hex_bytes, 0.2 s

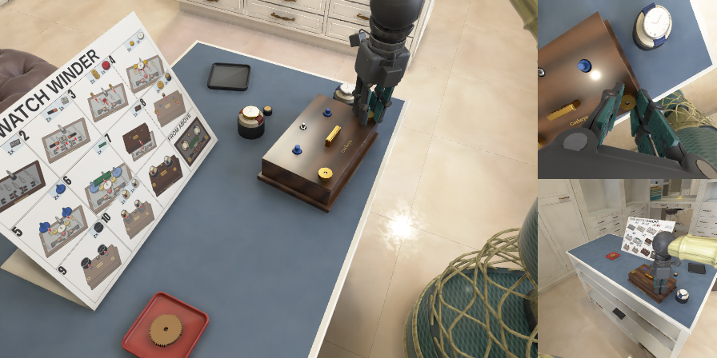R 219 569 679, 0 100 0, 97 0 26, 22. Base. Camera 653, 2 76 65, 100 -3 0

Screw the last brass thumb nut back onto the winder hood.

800800800801801D09EAD800800800
